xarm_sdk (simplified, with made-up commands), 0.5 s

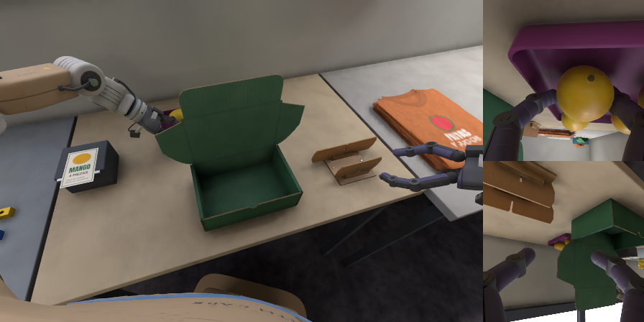R 421 -233 175, 37 69 -62, -88 47 0, 63, tips 0 -40 146, 0 40 147. L 514 297 31, 22 -61 -76, 89 44 -9, 49, tips 0 53 147, 0 -12 145. Base. Head 13 52. Camera 99 17 525, 59 14 -80, 22 -97 0
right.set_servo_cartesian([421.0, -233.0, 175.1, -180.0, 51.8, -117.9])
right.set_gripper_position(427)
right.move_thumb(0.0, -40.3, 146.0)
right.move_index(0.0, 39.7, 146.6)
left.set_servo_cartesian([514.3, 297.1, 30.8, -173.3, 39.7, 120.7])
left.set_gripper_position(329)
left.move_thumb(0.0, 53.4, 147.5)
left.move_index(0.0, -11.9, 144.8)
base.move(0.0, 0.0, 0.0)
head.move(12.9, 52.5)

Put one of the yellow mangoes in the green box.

right.set_servo_cartesian([421.1, -233.1, 175.1, -179.9, 51.8, -117.9])
right.set_gripper_position(431)
right.move_thumb(0.0, -40.5, 146.0)
right.move_index(0.0, 40.4, 146.2)
left.set_servo_cartesian([511.4, 299.1, 58.8, -173.4, 39.8, 120.6])
left.set_gripper_position(222)
left.move_thumb(0.0, 45.7, 148.4)
left.move_index(0.0, 0.5, 138.7)
base.move(0.1, 0.0, 0.0)
